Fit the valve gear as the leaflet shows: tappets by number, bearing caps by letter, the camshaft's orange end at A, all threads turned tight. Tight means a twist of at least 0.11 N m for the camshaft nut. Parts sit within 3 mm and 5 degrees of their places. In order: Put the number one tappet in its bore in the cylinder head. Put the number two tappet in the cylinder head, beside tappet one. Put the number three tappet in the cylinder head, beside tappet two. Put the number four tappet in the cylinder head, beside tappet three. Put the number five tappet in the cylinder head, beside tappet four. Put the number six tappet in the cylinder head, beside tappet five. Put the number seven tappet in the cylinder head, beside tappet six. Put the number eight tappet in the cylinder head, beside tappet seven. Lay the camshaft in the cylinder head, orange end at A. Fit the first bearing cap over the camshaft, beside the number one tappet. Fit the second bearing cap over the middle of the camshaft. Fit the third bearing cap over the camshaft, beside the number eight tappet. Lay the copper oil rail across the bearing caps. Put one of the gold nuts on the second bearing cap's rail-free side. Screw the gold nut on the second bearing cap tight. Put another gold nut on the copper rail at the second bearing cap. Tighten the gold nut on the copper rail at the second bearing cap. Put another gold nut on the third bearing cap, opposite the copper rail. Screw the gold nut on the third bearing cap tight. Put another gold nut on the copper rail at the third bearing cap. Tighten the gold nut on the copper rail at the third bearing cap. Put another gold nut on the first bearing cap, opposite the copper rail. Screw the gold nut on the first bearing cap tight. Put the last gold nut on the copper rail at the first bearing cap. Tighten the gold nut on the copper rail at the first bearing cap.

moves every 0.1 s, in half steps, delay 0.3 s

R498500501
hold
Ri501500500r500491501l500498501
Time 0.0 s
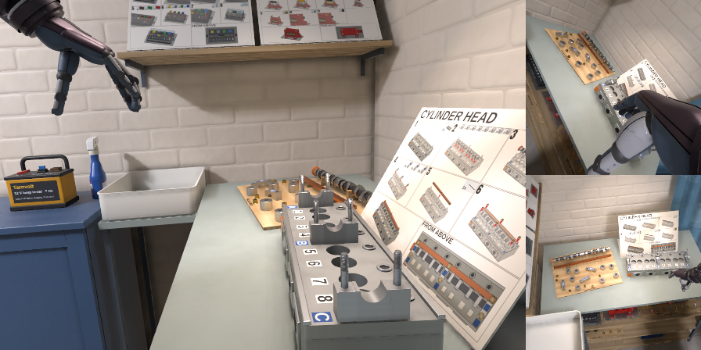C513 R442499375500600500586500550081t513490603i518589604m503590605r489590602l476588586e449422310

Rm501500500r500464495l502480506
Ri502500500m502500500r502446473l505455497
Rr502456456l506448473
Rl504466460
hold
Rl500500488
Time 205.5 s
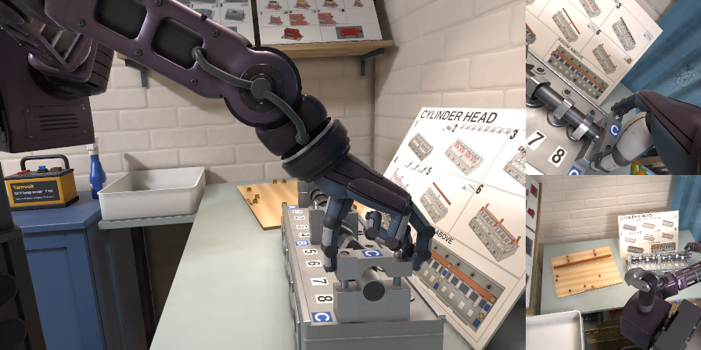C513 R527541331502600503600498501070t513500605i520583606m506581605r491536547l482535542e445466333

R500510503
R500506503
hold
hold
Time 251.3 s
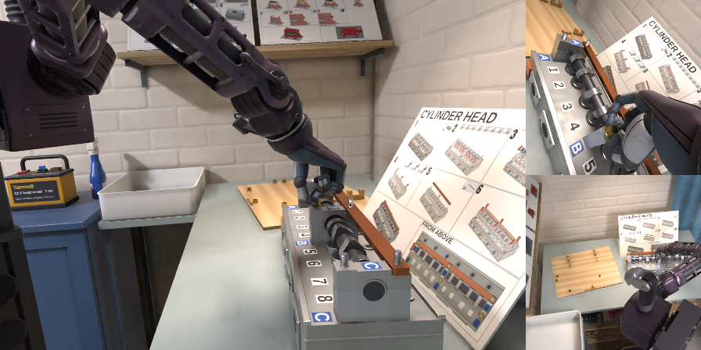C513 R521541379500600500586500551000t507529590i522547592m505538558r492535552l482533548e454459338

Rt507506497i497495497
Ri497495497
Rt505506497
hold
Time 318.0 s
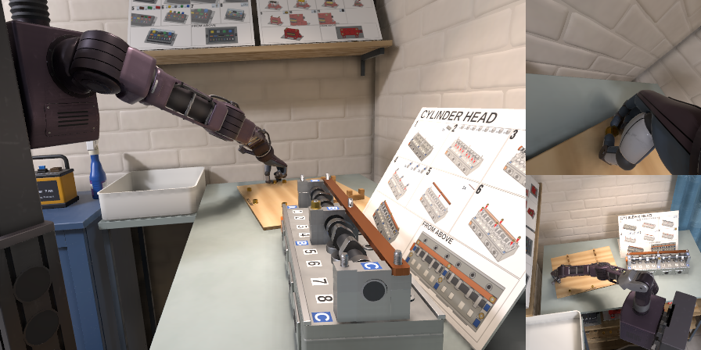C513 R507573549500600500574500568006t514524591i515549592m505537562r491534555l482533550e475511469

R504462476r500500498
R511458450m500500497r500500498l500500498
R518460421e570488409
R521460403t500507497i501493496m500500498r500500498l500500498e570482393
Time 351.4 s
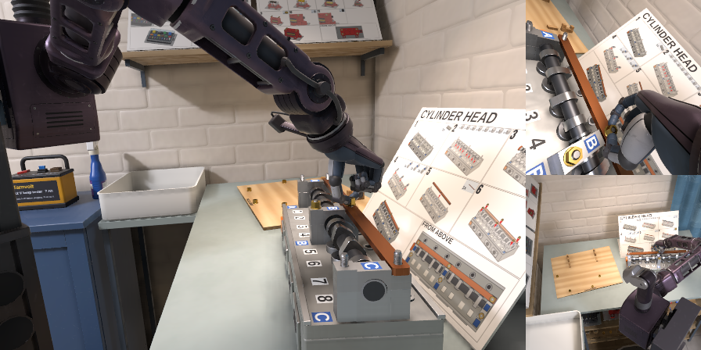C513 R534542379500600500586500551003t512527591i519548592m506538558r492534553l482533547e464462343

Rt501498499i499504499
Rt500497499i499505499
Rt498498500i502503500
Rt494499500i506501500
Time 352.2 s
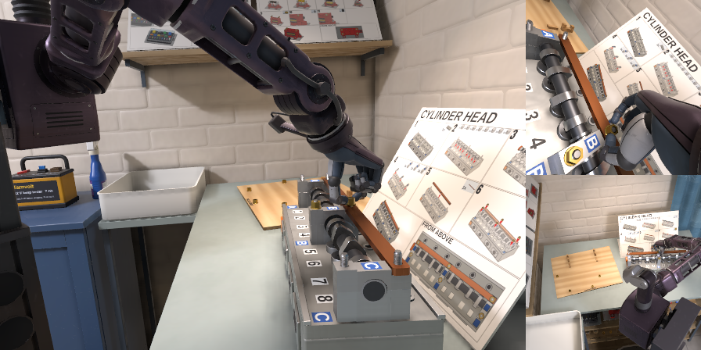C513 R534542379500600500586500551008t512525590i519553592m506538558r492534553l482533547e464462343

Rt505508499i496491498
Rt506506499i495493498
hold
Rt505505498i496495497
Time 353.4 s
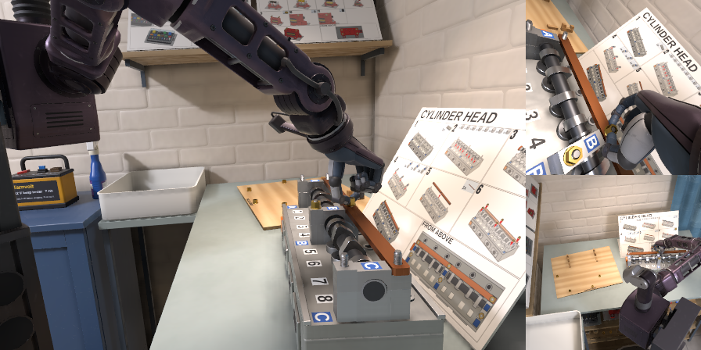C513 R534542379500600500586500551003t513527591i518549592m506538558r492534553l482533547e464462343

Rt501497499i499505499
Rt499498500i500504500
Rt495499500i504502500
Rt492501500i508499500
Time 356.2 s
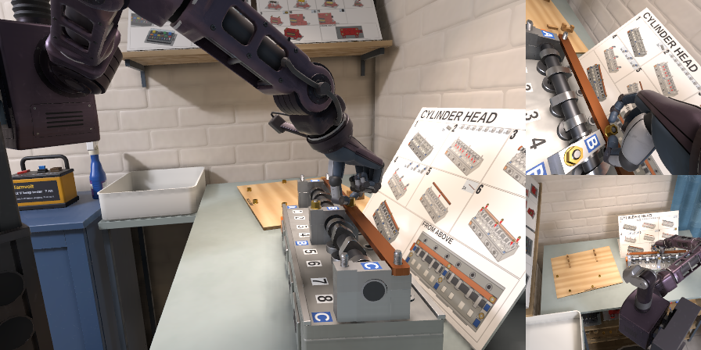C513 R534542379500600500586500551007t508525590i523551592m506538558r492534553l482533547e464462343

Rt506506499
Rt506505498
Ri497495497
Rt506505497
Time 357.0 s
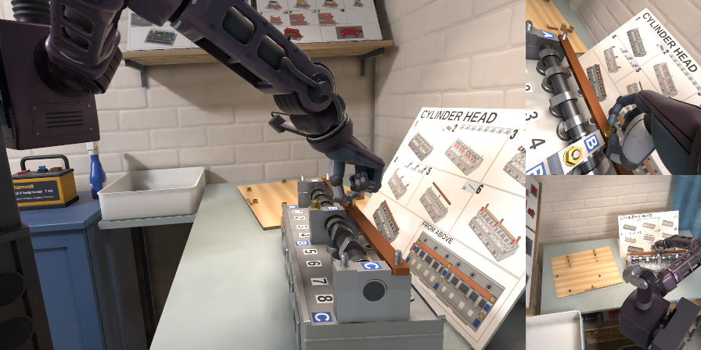C513 R534542379500600500586500551002t509528591i521547592m506538558r492534553l482533547e464462343

Rt505507497
Rt502500499i498501499
Rt501498499i499503499
Rt501497499i500505499
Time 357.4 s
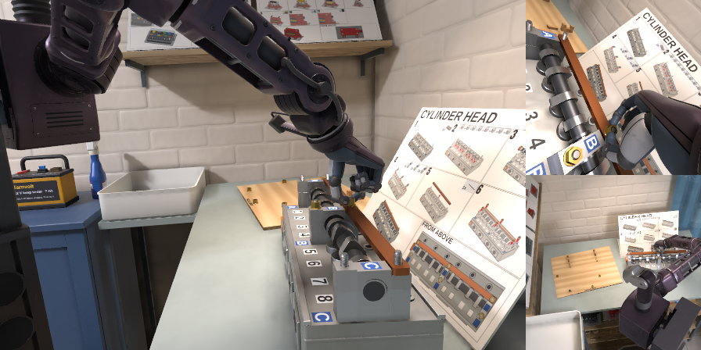C513 R534542379500600500586500551003t514527591i516549593m506538558r492534553l482533547e464462343

Rt499498500i502504500
Rt495499500i505501500
Rt491501500i508498500
Rt490502500i508496500
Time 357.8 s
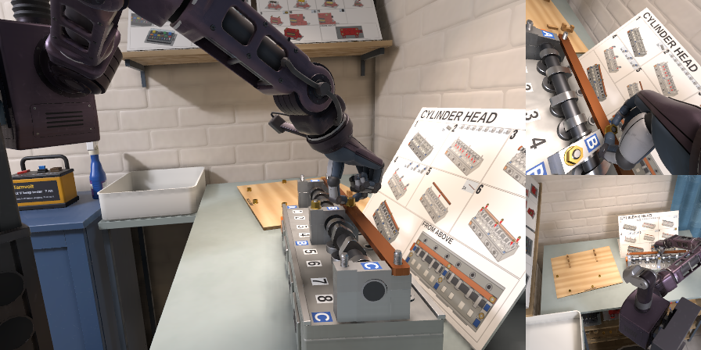C513 R534542379500600500586500551007t516525590i515552592m506538558r492534553l482533547e464462343

Rt494503500i504496500
Rt500505499i500494499
Rt504508499i496492498
Rt506508498i496492497
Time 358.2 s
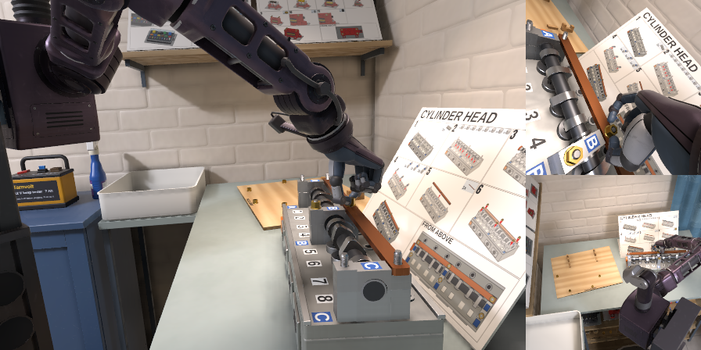C513 R534542379500600500586500551006t506526590i524551592m506538558r492534553l482533547e464462343

Rt506505499
Ri496496497
Rt507504498
hold
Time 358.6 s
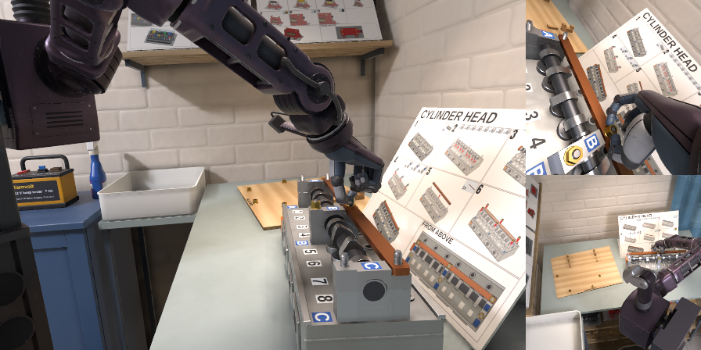C513 R534542379500600500586500551000t506530590i523546592m506538558r492534553l482533547e464462343

Rt507505497i496495497
hold
Rt506506497i496495497
Rt505506497
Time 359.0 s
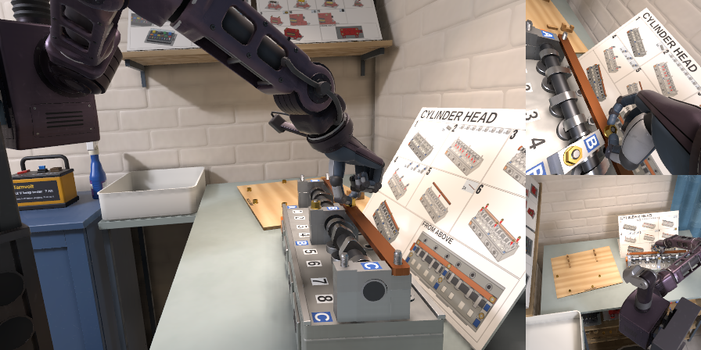C513 R534542379500600500586500551002t510528591i521548592m506538558r492534553l482533547e464462343

hold
Rt502499499i500502499
Rt501497499i499505499
Rt500497500i500505500
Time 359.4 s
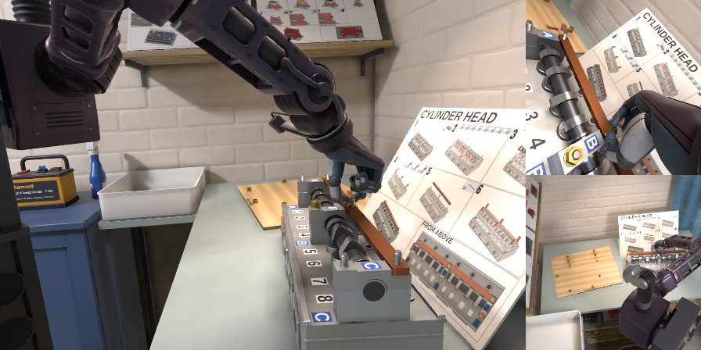C513 R534542379500600500586500551003t515527591i515549592m506538558r492534553l482533547e464462343

Rt496498500i503503500
Rt492500500i507499500
Rt490502500i509497500
Rt492503500i506496500
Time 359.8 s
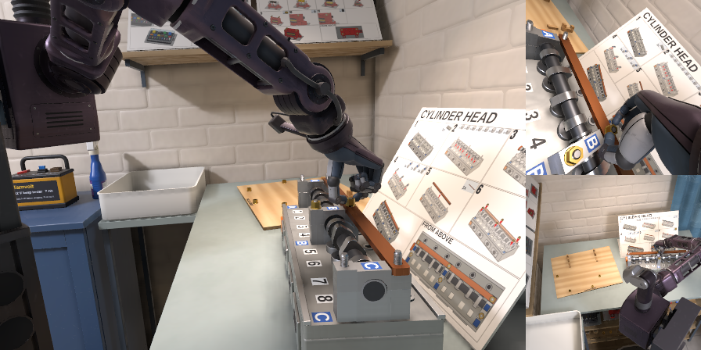C513 R534542379500600500586500551008t515525590i515553592m506538558r492534553l482533547e464462343

Rt498504500i502495500
Rt503507499i498493498
Rt506508498i496491497
Rt506506499i496494498
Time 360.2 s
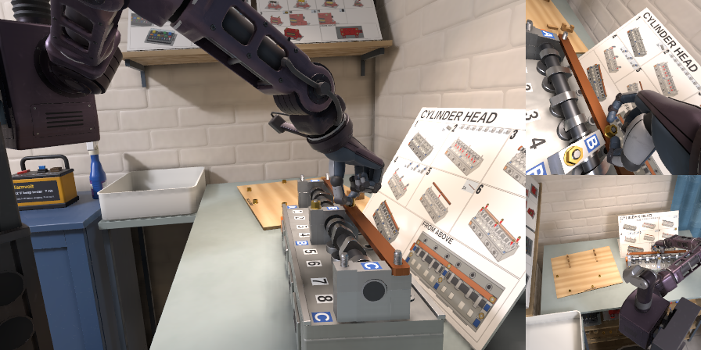C513 R534542379500600500586500551005t505527590i524550592m506538558r492534553l482533547e464462343

R498500504
Rt506505498
Rt506505497i496495497
Rt507505497
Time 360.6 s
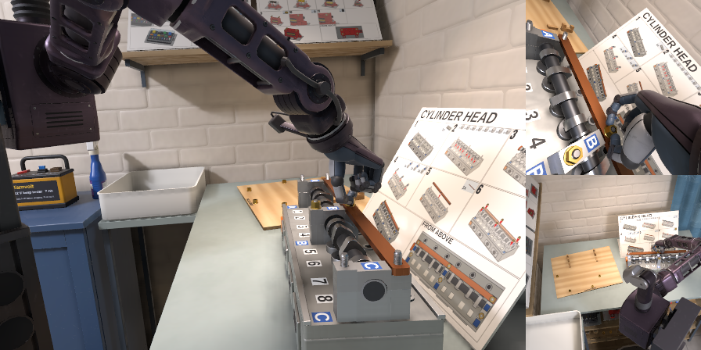C513 R534542379500600500586500551000t507529591i523546592m506538558r492534553l482533547e464462343

Rt507505497i496495497
Rt507506497
Ri497495496
Rt505507497
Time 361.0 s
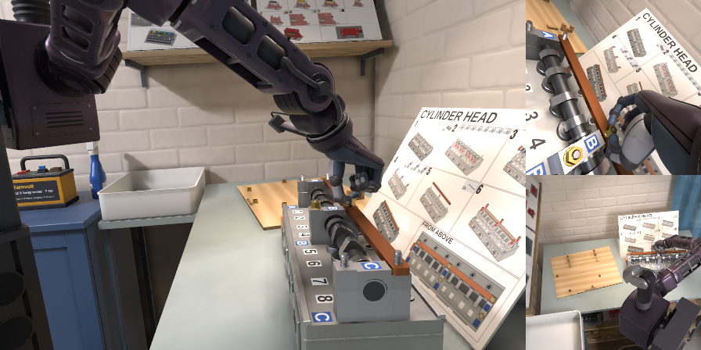C513 R534542379500600500586500551002t510528591i520548592m506538558r492534553l482533547e464462343

Rt502499499i498501499
Rt502498499i499504499
Rt501497500i500504500
Rt498498500i502503500
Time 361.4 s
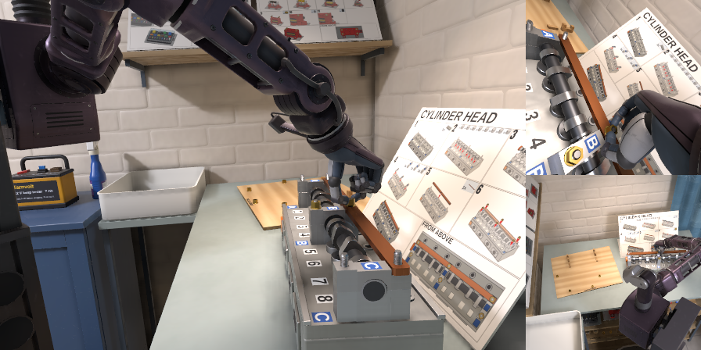C513 R534542379500600500586500551003t514528591i515549592m506538558r492534553l482533547e464462343

Rt494499500i506501500
Rt491501500i509498500
Rt491502500i508497500
Rt495503500i503495500
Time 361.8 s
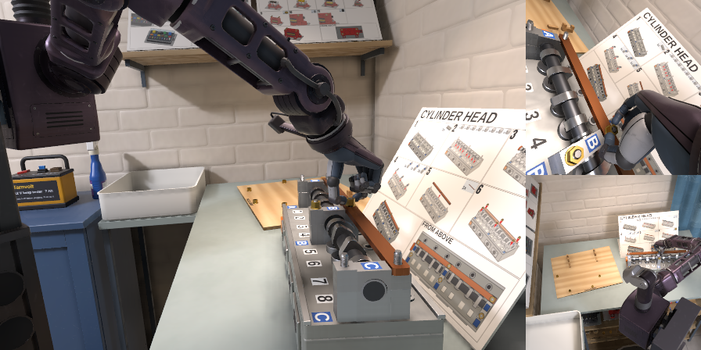C513 R534542379500600500586500551008t514525590i516553592m506538558r492534553l482533547e464462343

Rt501506499i499493499
Rt505508498i496492497
Rt506507499i495493498
hold
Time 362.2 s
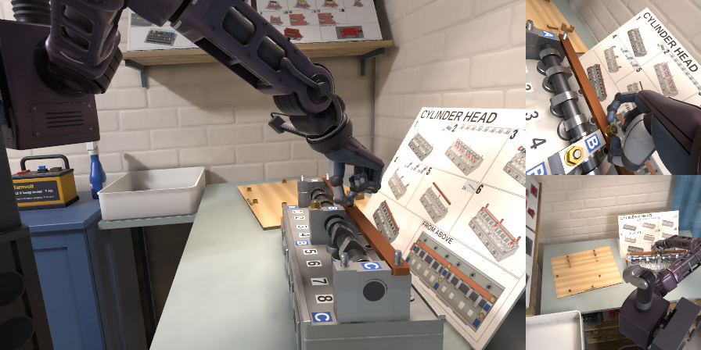C513 R534542379500600500586500551004t505527590i524549592m506538558r492534553l482533547e464462343

R500500503t505505498
Rt506505497
Ri497495496
Rt506505497i496495496
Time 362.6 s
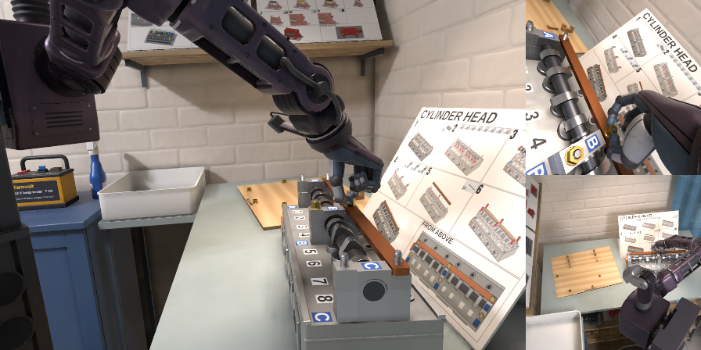C513 R534542379500600500586500551001t507529591i521547592m506538558r492534553l482533547e464462343

Rt506506497
Rt506506497i497495497
hold
Rt502500499i499500499
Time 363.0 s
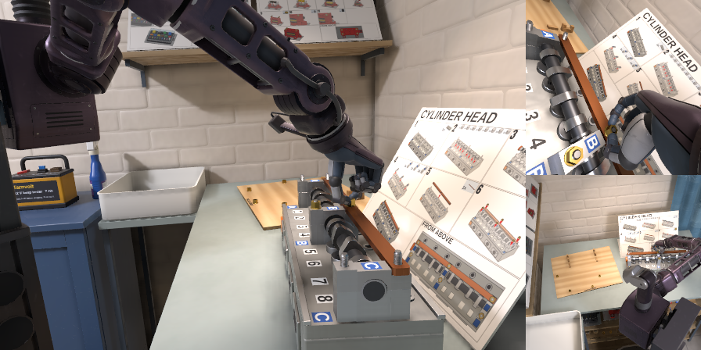C513 R534542379500600500586500551003t511528591i518548592m506538558r492534553l482533547e464462343

Rt501498499i499502499
Rt501497499i499505499
Rt499498500i500504500
Rt495499500i504502500
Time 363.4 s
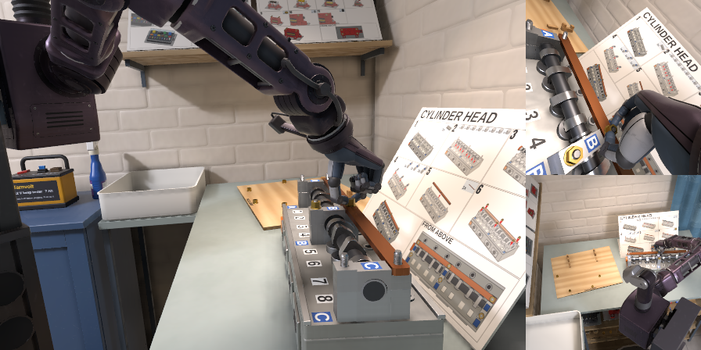C513 R534542379500600500586500551004t515527590i516549592m506538558r492534553l482533547e464462343

Rt491500500i508499500
Rt490502500i509497500
Rt493503500i505496500
Rt499505500i501494500
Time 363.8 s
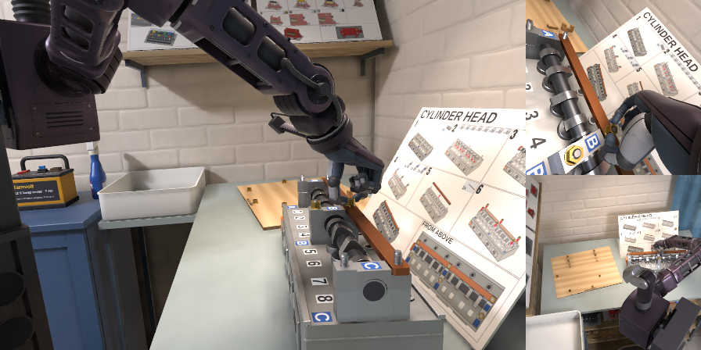C513 R534542379500600500586500551008t513525590i517553592m506538558r492534553l482533547e464462343

Rt504507499i497492498
Rt506508498i495492497
Rt506505499
hold
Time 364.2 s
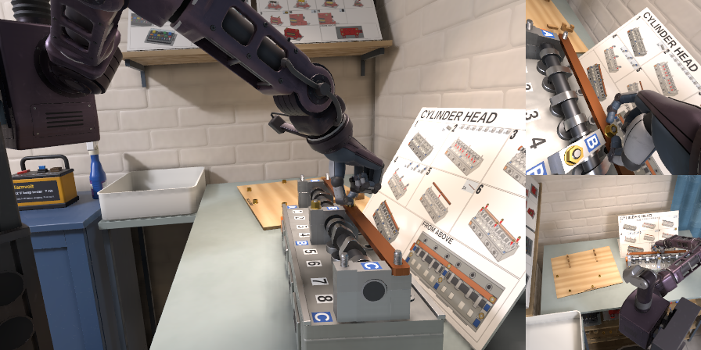C513 R534542379500600500586500551002t505528590i524548592m506538558r492534553l482533547e464462343

Rt506505498
Rt506505497
Rt507505497i496495497
Rt507505497
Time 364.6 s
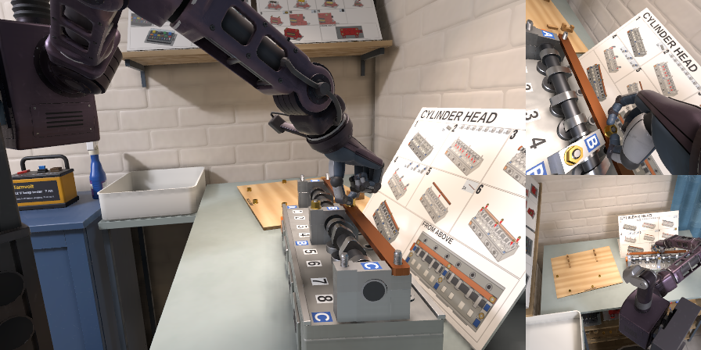C513 R534542379500600500586500551001t508529591i522547592m506538558r492534553l482533547e464462343

Rt507506497i496495497
hold
hold
Rt501499499i498501499
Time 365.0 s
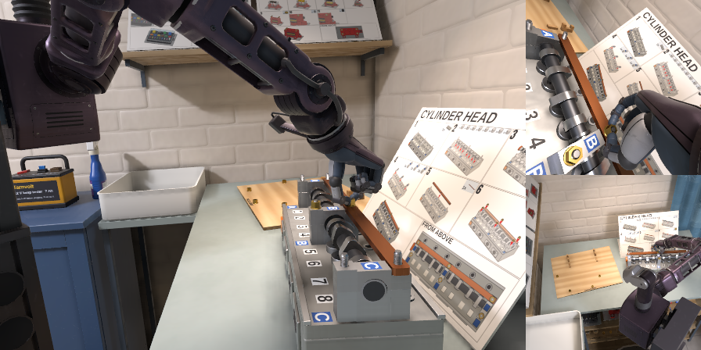C513 R534542379500600500586500551003t512528591i518548592m506538558r492534553l482533547e464462343

Rt501497499i498504499
Ri499505499
Rt498498500i503503500
Rt494500500i507500500
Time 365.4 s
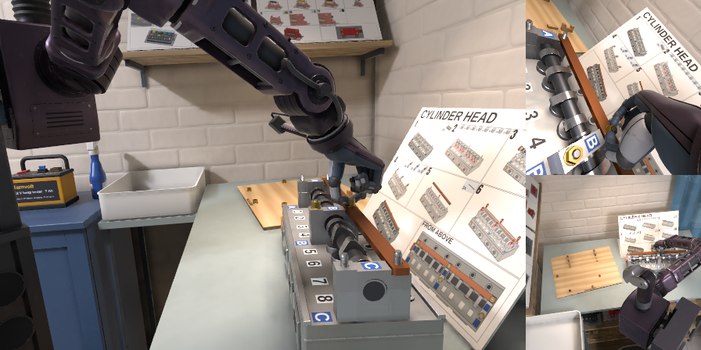C513 R534542379500600500586500551004t515527590i516550592m506538558r492534553l482533547e464462343

Rt490501500i509497500
Rt491502500
Rt496504500i502495500
Rt502506500i498493499
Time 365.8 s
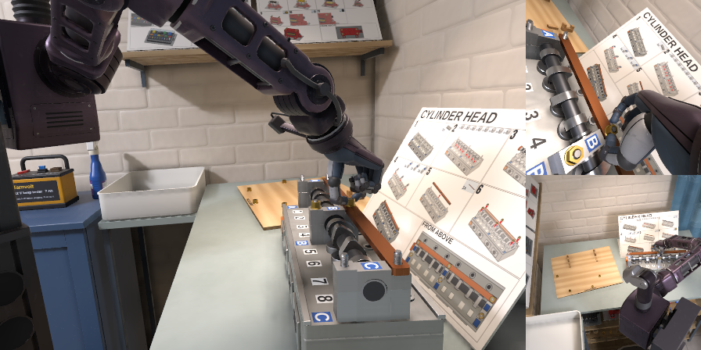C513 R534542379500600500586500551008t511525590i520553592m506538558r492534553l482533547e464462343

Rt505508499i495491498
Rt506506499
hold
Rt506505498i497495497
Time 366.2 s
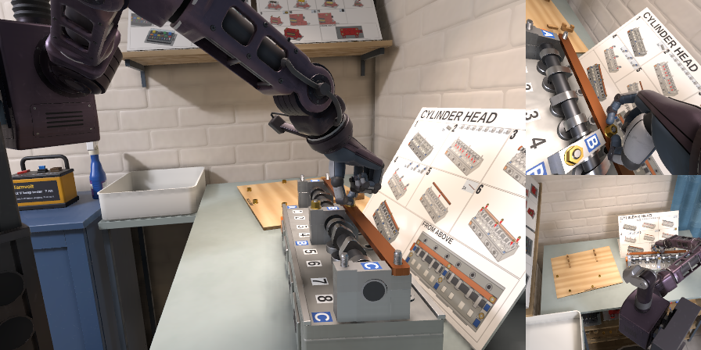C513 R534542379500600500586500551000t506529590i523547591m506538558r492534553l482533547e464462343

Rt506505497i496495496
Rt507505497
Ri496495496
Rt506506497i497494496
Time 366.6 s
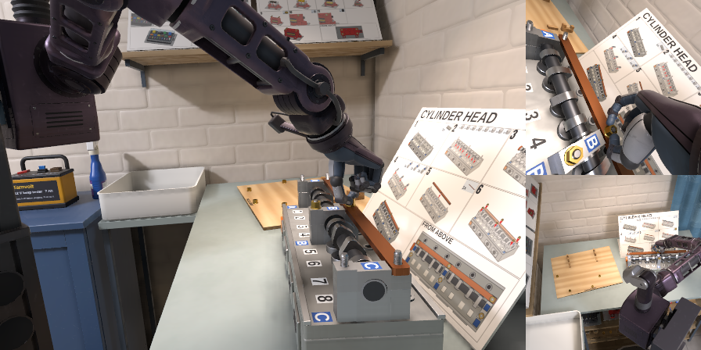C513 R534542379500600500586500551001t508529591i522547593m506538558r492534553l482533547e464462343

Rt505506497
hold
Rt501500499i499500499
Rt501498499i499503499
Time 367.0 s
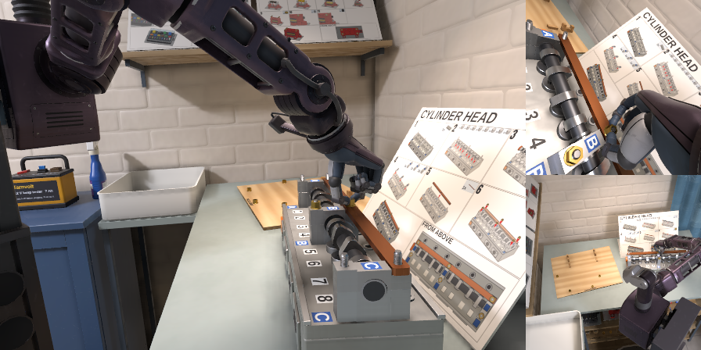C513 R534542379500600500586500551003t513528591i517549592m506538558r492534553l482533547e464462343

Rt501497499i499505499
Rt499498500i501504500
Rt495499500i505501500
Rt491501500i509498500
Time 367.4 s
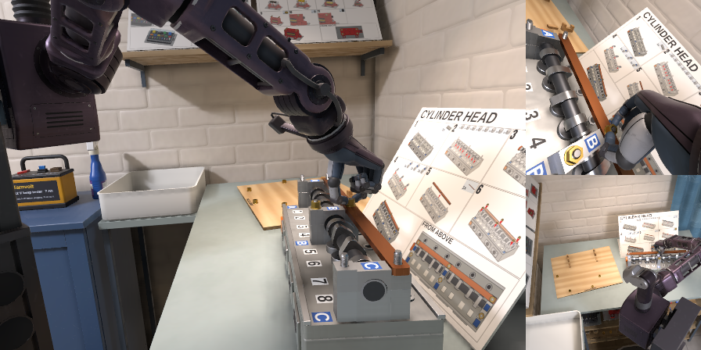C513 R534542379500600500586500551006t515526590i515551592m506538558r492534553l482533547e464462343

Rt490502500i508496500
Rt494503500i504496500
Rt499505500i499494499
Rt504508499i496492498
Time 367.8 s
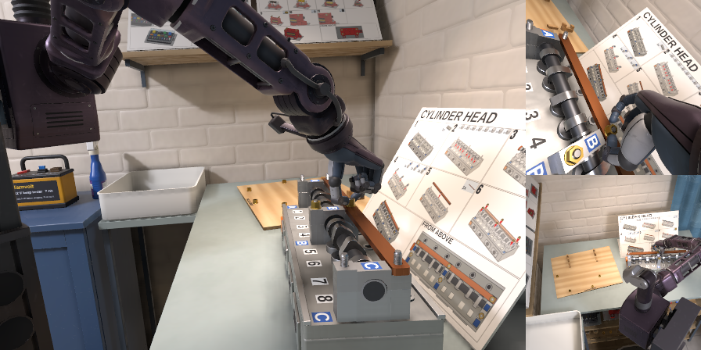C513 R534542379500600500586500551007t509525590i522552592m506538558r492534553l482533547e464462343

Rt506508498i496492497
Rt506505499i497495498
Ri496495497
Rt507504498
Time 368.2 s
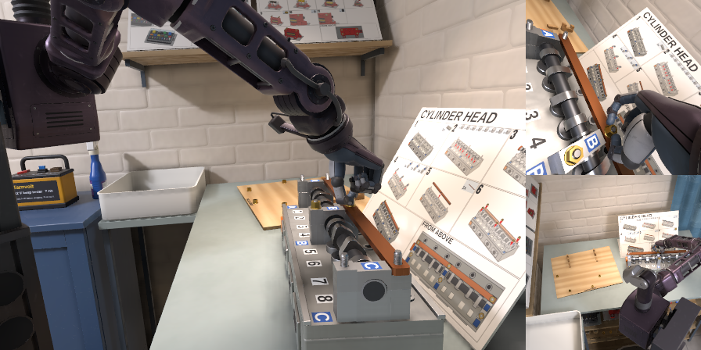C513 R534542379500600500586500551000t506530590i523546591m506538558r492534553l482533547e464462343

hold
Rt507505497i496495497
Rt507506497
Ri496494496
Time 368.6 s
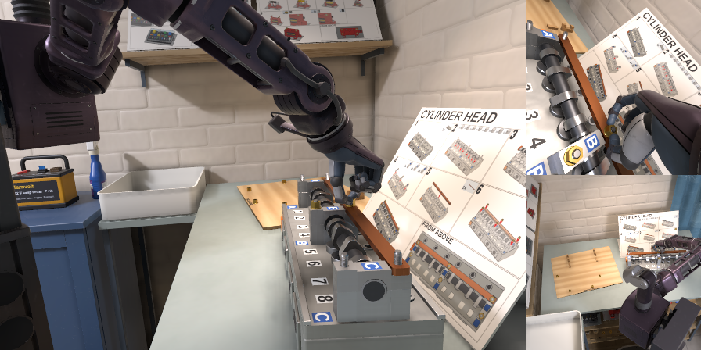C513 R534542379500600500586500551001t508529591i521548592m506538558r492534553l482533547e464462343

Rt505506496
Ri499494497
Rt501498499i500502499
Rt501497499i500505499
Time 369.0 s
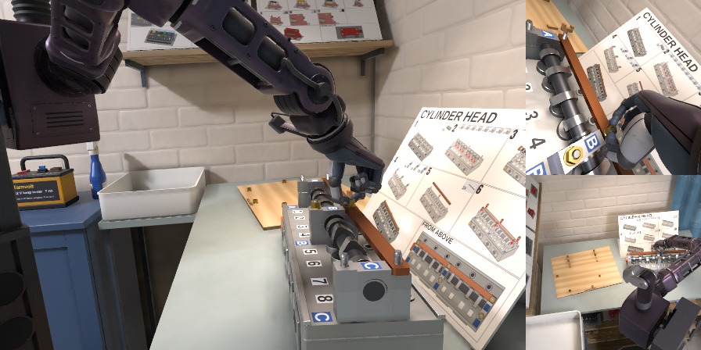C513 R534542379500600500586500551003t514528591i516549592m506538558r492534553l482533547e464462343

Rt500497500
Rt496498500i503502500
R500500503t492500500i507499500
Rt490502500i509497500
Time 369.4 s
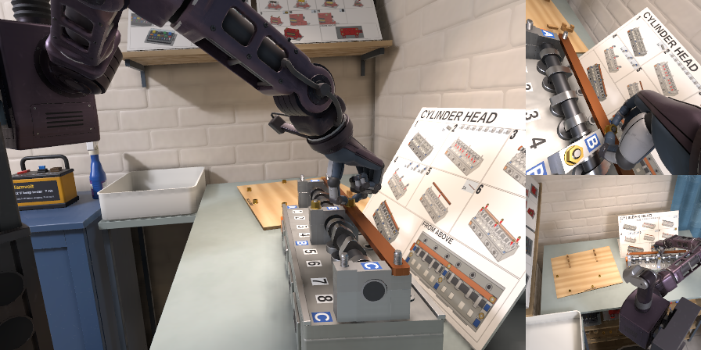C513 R534542379499600500586500551007t516526589i515552591m506538558r492534553l482533547e464462343

Rt492503500i506496500
Rt498504500i502495500
Rt503507499i497493498
Rt506508498i496492497
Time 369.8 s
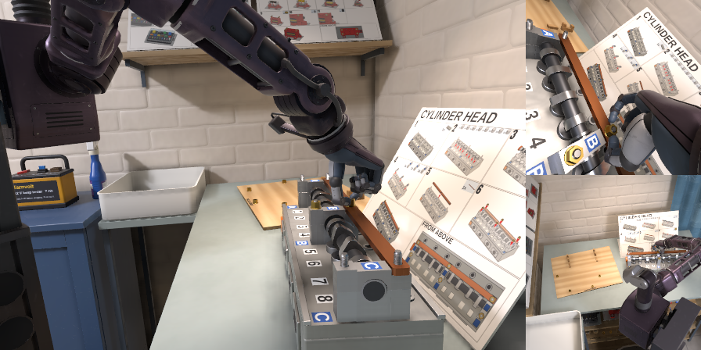C513 R534542379500600500586500551006t507525590i523551591m506538558r492534553l482533547e464462343

Rt506506499i496494498
hold
Rt506504498
Ri496495497
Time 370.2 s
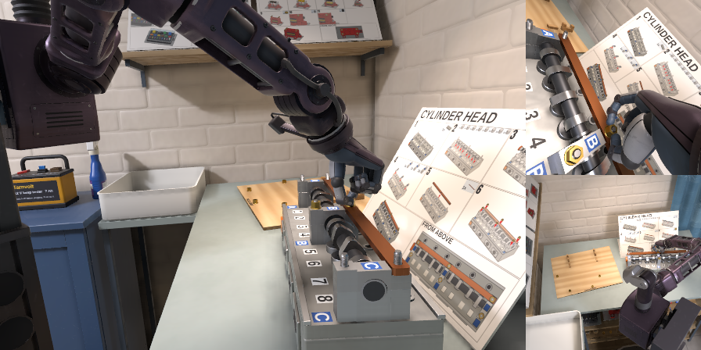C513 R534542379500600500586500551000t507530590i523546591m506538558r492534553l482533547e464462343

Rt507505497
Rt507505497i496495497
Rt507506497
Ri497494497
